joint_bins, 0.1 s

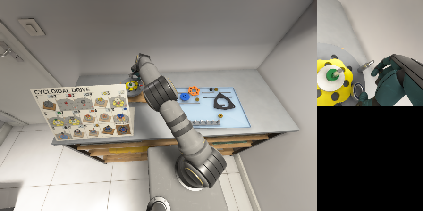R joints -37 51 -29 69 47 32 -34, 628 233 107, 0 1 -100, 90 44 0, 24, tips 14 14 91, 14 64 92, 5 37 63. Torso joints 531. Base. Head -6 57. Camera 10 152 691, 55 -6 -83, -10 -99 0

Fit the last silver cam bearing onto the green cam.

133 129 132 125 132 133 127 78 128 128 128 128 128 128 128 128 128 128 128 128 128 128 128
